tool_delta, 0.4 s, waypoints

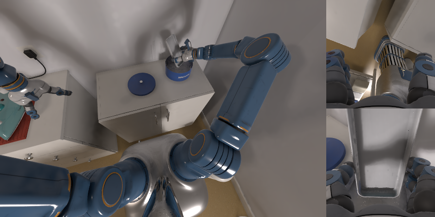R 104 524 659, -71 48 52, 59 0 81, 82, tips 0 -53 116, 15 51 117, -15 51 117. L -473 416 236, 0 100 0, 71 0 70, 115, tips 0 72 116, 15 -71 117, -15 -71 117. Camera 1468, 0 90 44, 100 0 0

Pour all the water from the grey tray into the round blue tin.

R516500482500536500486t500520498i500481499m500480499 L500500500
